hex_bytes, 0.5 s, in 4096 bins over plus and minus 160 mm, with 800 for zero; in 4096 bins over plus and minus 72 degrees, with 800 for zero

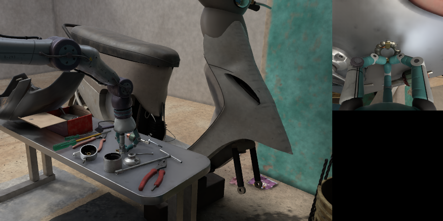R -130 480 1057, 7 100 6, 18 -7 98, 6, tips 0 -10 111, 9 5 111, -7 4 111. Camera 932, 0 30 95, 100 -1 0

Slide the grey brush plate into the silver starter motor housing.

83C79E53A7EE7F3947FFF800800800800800800800800800
